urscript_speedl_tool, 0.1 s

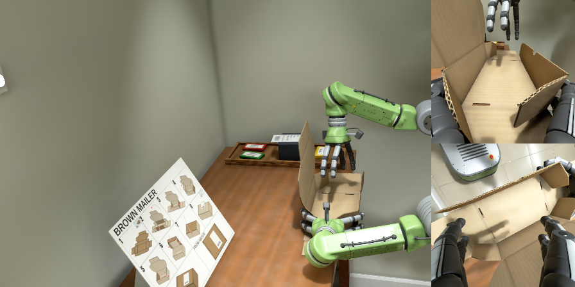R 331 751 1476, -5 96 -27, -63 -24 -74, 126, tips 18 -74 147, 18 73 146, -18 74 147, -18 -74 147. L 268 831 1310, 29 21 93, 95 0 -30, 126, tips 18 91 135, 18 -89 137, -18 -89 136, -18 90 136. Base. Camera 1638, -4 38 92, 99 12 0

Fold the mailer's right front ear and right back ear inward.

speedl(in_tool([-0.013, -0.074, -0.047, -0.30, 0.22, 0.58]), a=5) # right
rq_move(0) # right
set_thumb([0.000, 0.000, 0.000]) # right
set_index([0.000, 0.000, 0.000]) # right
set_middle([0.000, 0.000, 0.000]) # right
set_ring([0.000, 0.000, 0.000]) # right
speedl(in_tool([0.000, 0.000, 0.000, 0.00, 0.00, 0.00]), a=5) # left
rq_move(0) # left
set_thumb([0.000, -0.031, 0.018]) # left
set_index([0.000, 0.050, 0.025]) # left
set_middle([0.000, 0.047, 0.026]) # left
set_ring([0.000, -0.044, 0.028]) # left
set_base([0.000, 0.000, 0.00])
